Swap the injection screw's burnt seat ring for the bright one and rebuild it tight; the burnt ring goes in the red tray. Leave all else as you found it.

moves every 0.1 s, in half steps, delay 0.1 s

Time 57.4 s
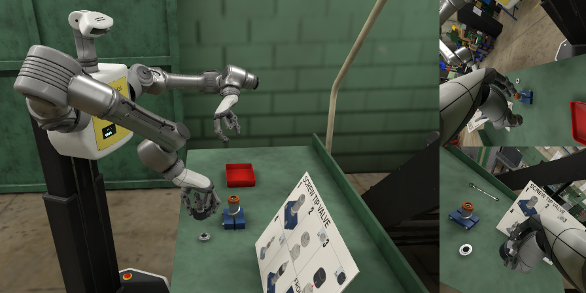C524 R483653473501600500600499498035t514525634i526577635m506575635r489546560e411543429 L511637570533591474573493568051t513483634i525415636m506416635r489456571e493612675

R464492440500518500500t501540485m501481493e432524467 L496546405495530503500
R476494463499510503500t501540484e461520483 L497546407495530504500
R489496485498504501500t501540484e486508493 L497546407497530503500
Rt501540484 L497546407496530502500
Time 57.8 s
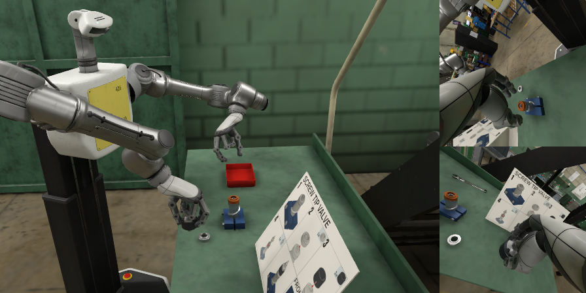C524 R478652464501600500599499489035t514525634i527577635m508576635r489546560e400547424 L510647548523591465587497550051t513483634i525415636m506416635r489456571e501622653

Rt501540484 L498546409496530502500
Rt501540484 L496550420496524502500
Rt501540484 L497556442498516501500
R497494503t501540484 L498558468497508499500
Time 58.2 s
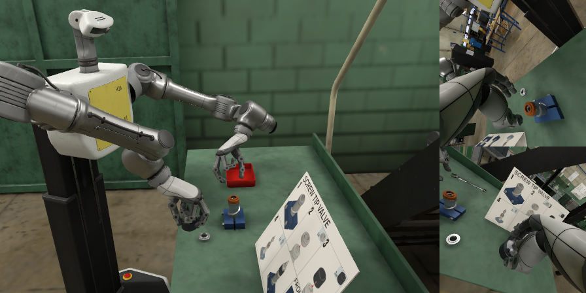C524 R478652464501600500599499489035t514525634i527577635m508576635r489546560e400547424 L510657532514591461594500534051t513483634i525415636m506416635r489456571e504627637

Rt501540484 L500556487
Rt501540485 L501554497499500498500
Rt501540485 L502552499
Rt501540484 L500536500
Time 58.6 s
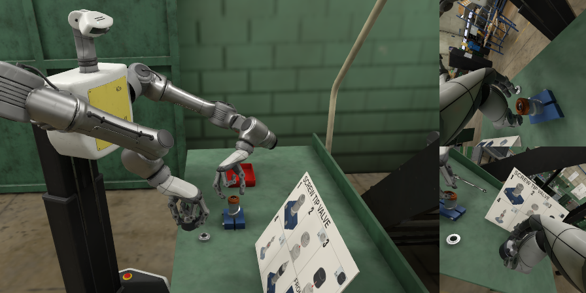C524 R478652464501600500599499489035t514525634i527577635m508576635r489546560e400547424 L510670528513591460595500531051t513483634i525415636m506416635r489456571e502632631

Rt501540484 L498516501
Rt501540484
Rt501540485
Rt501540485
